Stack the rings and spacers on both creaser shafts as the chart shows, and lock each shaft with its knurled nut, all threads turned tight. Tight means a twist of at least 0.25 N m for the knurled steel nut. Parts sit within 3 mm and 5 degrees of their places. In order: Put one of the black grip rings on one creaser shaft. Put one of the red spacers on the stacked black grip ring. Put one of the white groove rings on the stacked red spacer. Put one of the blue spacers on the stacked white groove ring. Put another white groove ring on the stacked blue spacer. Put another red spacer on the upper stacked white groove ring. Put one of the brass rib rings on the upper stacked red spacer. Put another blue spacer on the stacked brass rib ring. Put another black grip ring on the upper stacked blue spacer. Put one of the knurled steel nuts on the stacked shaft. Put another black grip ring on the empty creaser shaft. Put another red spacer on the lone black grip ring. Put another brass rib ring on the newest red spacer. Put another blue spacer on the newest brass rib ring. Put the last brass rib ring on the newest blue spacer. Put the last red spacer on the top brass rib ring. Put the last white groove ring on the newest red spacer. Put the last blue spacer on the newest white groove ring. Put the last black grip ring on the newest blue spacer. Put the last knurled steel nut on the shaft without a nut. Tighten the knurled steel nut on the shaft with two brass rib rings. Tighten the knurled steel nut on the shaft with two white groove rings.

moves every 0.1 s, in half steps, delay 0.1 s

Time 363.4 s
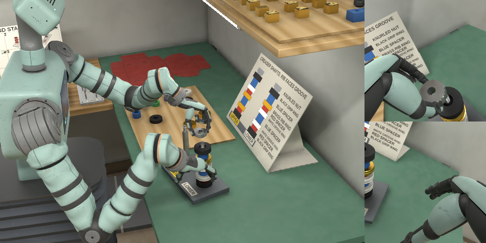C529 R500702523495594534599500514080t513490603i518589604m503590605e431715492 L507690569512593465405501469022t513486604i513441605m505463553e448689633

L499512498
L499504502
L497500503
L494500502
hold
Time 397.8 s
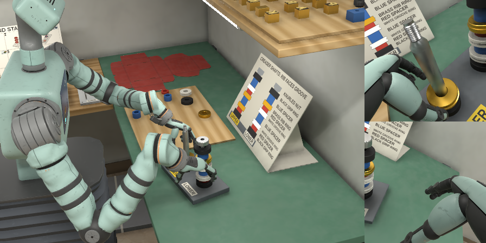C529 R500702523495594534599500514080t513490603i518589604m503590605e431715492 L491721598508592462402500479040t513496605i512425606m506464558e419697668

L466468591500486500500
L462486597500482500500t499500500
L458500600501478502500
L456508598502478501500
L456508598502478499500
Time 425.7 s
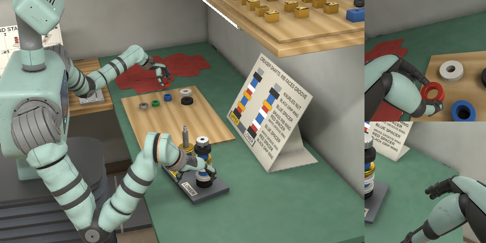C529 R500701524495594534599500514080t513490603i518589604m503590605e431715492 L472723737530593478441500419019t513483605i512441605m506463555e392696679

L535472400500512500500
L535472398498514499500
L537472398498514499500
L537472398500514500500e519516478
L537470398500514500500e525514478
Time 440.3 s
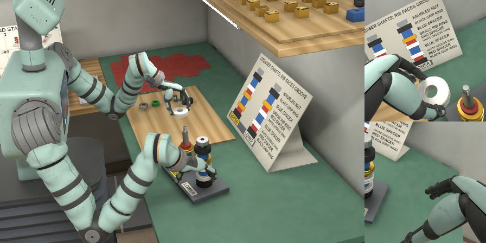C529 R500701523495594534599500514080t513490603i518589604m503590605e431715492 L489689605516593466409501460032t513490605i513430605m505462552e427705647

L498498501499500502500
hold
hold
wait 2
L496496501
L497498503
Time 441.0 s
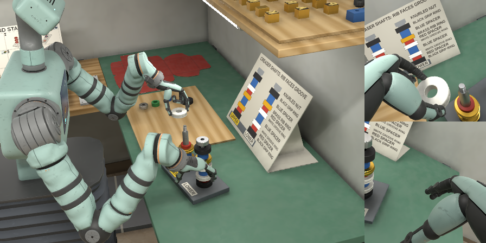C529 R500701523495594534599500514080t513490603i518589604m503590605e431715492 L488689605515593466408500460032t513490605i513430605m505462552e427705646

L496498501
hold
hold
hold
L503496489
L509498472
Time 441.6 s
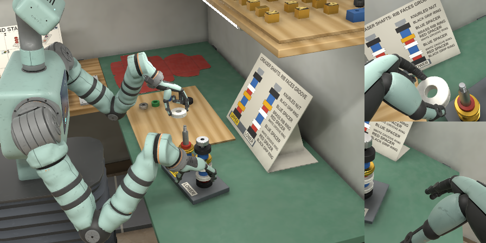C529 R500701523495594534599500514080t513490603i518589604m503590605e431715492 L488689605515593466408500460032t513490605i513430605m505462552e427705646

L516498456
L520502446
L515516458
L506532479
L498542494
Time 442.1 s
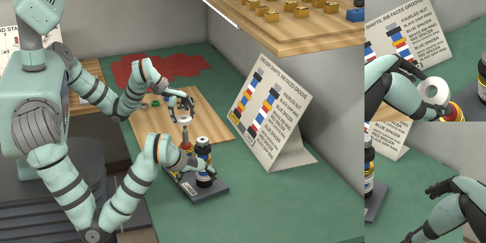C529 R500702523495594534599500514080t513490603i518589604m503590605e431715492 L493692594514593466408500460032t513490605i513430605m505462552e431704640

L496546501
L499552502
L499558502
L498546501
L498530501
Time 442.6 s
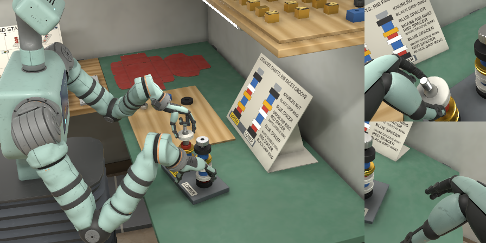C529 R500701523495594534599500514080t513490603i518589604m503590605e431715492 L493706593515593466408500460032t513490605i513430605m505462552e424707646

L496514501
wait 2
L498498501t500487499i501513499
Lt500496500i500504500
L498498501t500501500i500499500
Lt500501500i500499500
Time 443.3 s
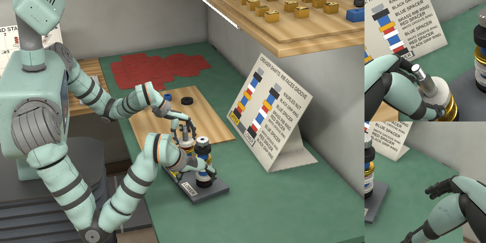C529 R500701523495594534599500514080t513490603i518589604m503590605e431715492 L493711593515593466408500460033t512491605i513430606m505462552e422708648

Lt500502500i500498500
L496494501t500502500i500498500
L493490512t500506500i500495500m500500502
L486486529m500501505e491494526
L477476557t500504500m500500505
L473470579500498500500m500500505
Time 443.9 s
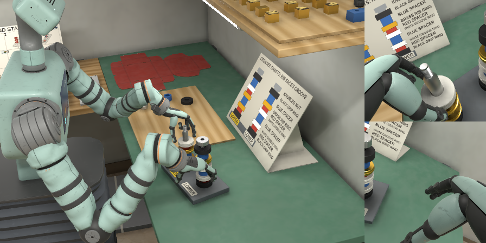C529 R500702523495594534599500514080t513490603i518589604m503590605e431715492 L492710596515593466408500460041t512497605i513424606m505463554e421707650

L475468593500494500500m500500505
L480468602500490500500
L485470605500488500500m500501503
L487470604502488499500t500499500
L487472604502490499500
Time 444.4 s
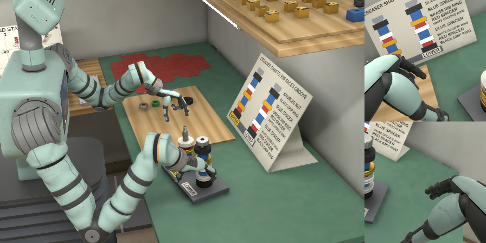C529 R500701524495594534599500514080t513490603i518589604m503590605e431715492 L486702622517592466411500454043t513499605i513423606m505463561e410703666

L486474602500490500500
L487478604500488500500
L487484606502488499500
L485492605502488499500
L485500605502488499500e456494513
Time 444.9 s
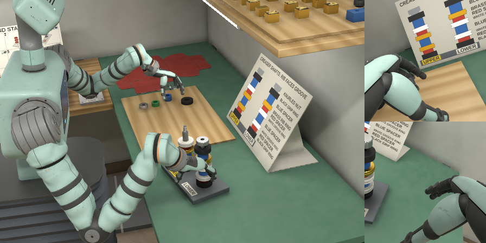C529 R500701524495594534599500514080t513490603i518589604m503590605e431715492 L483696652521592468416500445042t513498605i513423606m505464562e396696679

L485508605502488499500e461502503
L485516605502486501500e465502500
L484524601502486501500e470504496
L483532599500488500500e473508493
L484540596500488500500e481510491
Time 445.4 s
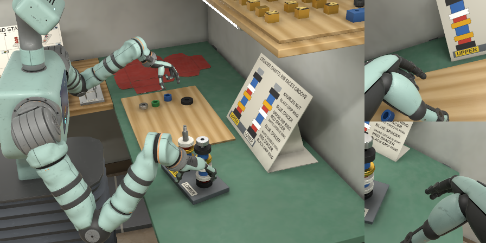C529 R500701524495594534599500514080t513490603i518589604m503590605e431715492 L479699682524593471423500436042t513498605i513423606m505464562e385695681

L484544596502488499500e487510491
L484544594502488499500e493508492
L483544592502488501500e501506496
L483544592502488501500
L485546592502488499500
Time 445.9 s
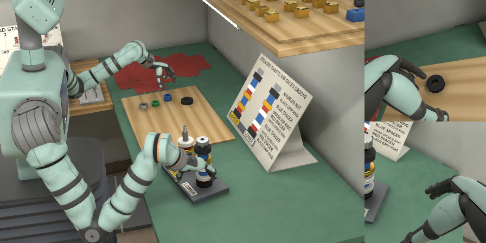C529 R500701524495594534599500514080t513490603i518589604m503590605e431715492 L475711710527593474430500428042t513498605i513423606m505464562e382697679

L488550579502488499500
L490554559502492499500
L495548533502496501500
L498536509
L499518498
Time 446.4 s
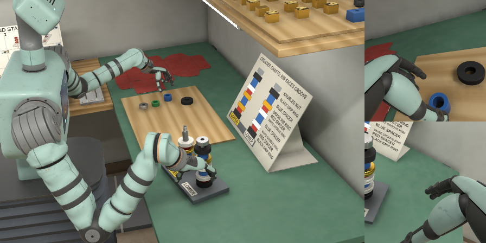C529 R500701524495594534599500514080t513490603i518589604m503590605e431715492 L472726729529593476436500423042t513498605i513423606m505464562e385697679

hold
hold
hold
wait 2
L501496496
hold
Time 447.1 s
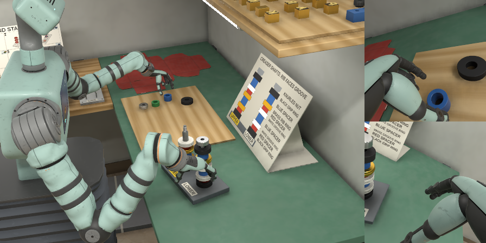C529 R500701524495594534599500514080t513490603i518589604m503590605e431715492 L472728729529593477437500423042t513498605i513423606m505464562e385698679

L499494496
hold
hold
L499506498t500499500i500502500
L498516499t500497500i500504500
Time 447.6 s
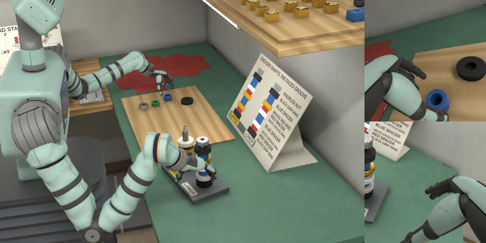C529 R500701524495594534599500514080t513490603i518589604m503590605e431715492 L472728729529593477437500423042t513498605i513423606m505464562e385698679

L498520499i500504500
L498522499t500497500i500504500
L499518498t500497500i500504500
L499514496t500497500i500504500
L497508497t500497500i500504500
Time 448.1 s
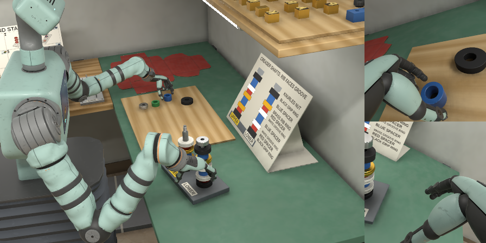C529 R500701524495594534599500514080t513490603i518589604m503590605e431715492 L472735729529593476437500423035t513494605i513429606m505464562e386699677

Lt500497500i500505500
Lt500497500i500505500
L499496498t500497500i500505500
Lt500496500i500505500
L499494498t500496500i500505500
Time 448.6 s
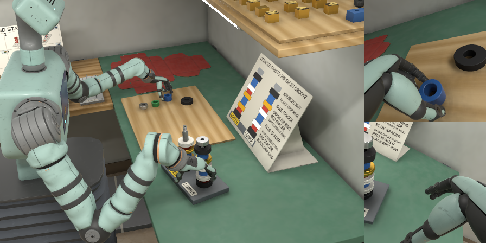C529 R500701524495594534599500514080t513490603i518589604m503590605e431715492 L472736729529593477437500423027t513490605i513436606m505464562e386700677

Lt500496500i500506500
Lt500495500i500506500
L498494499t500495500i500506500
Lt500499499i500503499
L499494498t501494499i501507498m500500499
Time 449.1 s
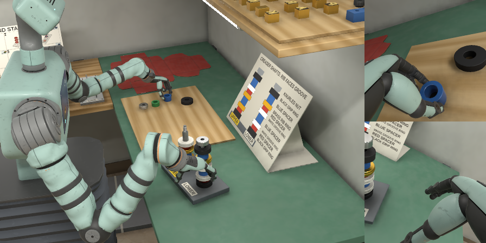C529 R500701524495594534599500514080t513490603i518589604m503590605e431715492 L472736729529593477437500423020t513486605i513442606m505464562e386699677

L499490498t501488498i502512497m500500497
L499478496t501485497i502513496
L500464494m500500497
L509450481t501485497i501514496m500500497
L520442461499504498500
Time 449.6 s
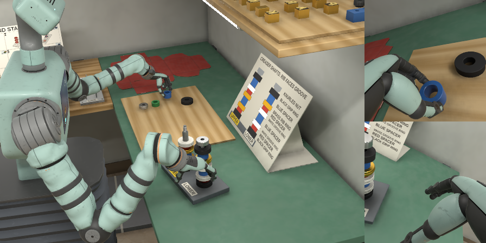C529 R500701524495594534599500514080t513490603i518589604m503590605e431715492 L473730728529593477437500423019t513485604i514443605m505464559e385699678

L531450437499508498500m500500497e513504494
L545460418500510500500
L551466410500512500500
L550468406498512501500m500500498
L550468406498512501500
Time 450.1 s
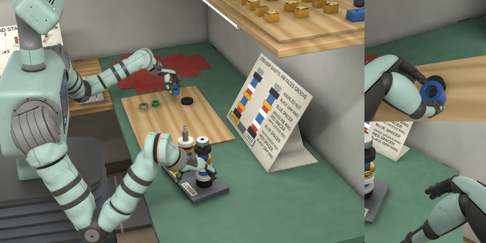C529 R500701524495594534599500514080t513490603i518589604m503590605e431715493 L484719708527593475430501428019t513485604i513443605m505464555e389699676

L550468408500512500500
L548466407499512498500m500499499
L548466407498512499500
L543466404498512501500e553506480
L538466401500514500500e551506477
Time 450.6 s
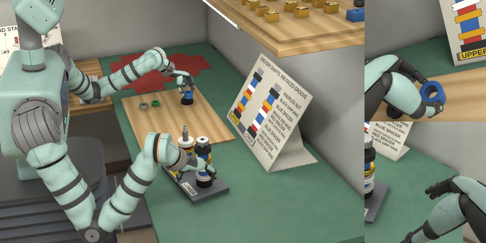C529 R500701524495594534599500514080t513490603i518589604m503590605e431715493 L498711682524593471423500436019t513485604i513443605m505463553e400701673

L531466401500514500500
L523466400500512500500
L514466398499512498500
L508466398498512499500
L499466396498512501500
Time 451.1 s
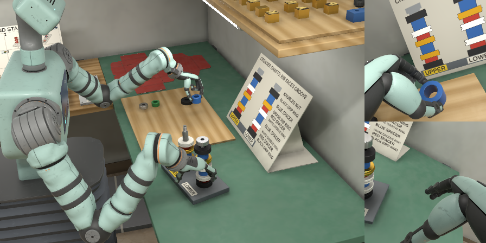C529 R500701524495594534599500514080t513490603i518589604m503590605e431715492 L505702654521593469416501446019t513485604i513443605m505463553e413702667

L490466396500512500500
L482468397500512500500
L475468399498512501500
L466468399498512501500e529508456
L461470403500512500500
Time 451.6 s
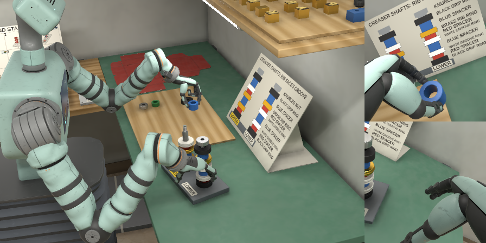C529 R500701524495594534599500514080t513490603i518589604m503590605e431715492 L501694625517593467411501455019t513485604i512443605m505463553e422702658

L456474409500512500500
L455476419498512501500
L466482441499508502500
L477486463499504502500
L487492483
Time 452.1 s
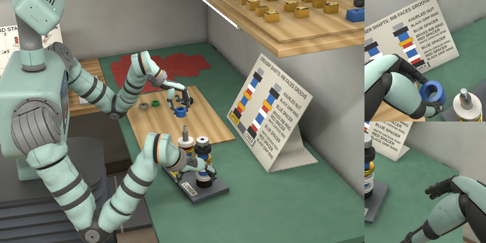C529 R500701523495594534599500514080t513490603i518589604m503590605e431715492 L490688604514593466407501463019t513485604i512443605m505463553e428704647

L495496497500502500500
hold
hold
L498498501
hold
L500498494
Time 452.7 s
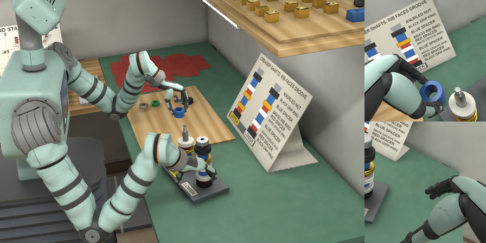C529 R500701523495594534599500514080t513490603i518589604m503590605e431715492 L490688603514593465407500465019t513485604i512443605m505463553e429704645

L504498484
L511498472
L515498460
L516508462
L510522476
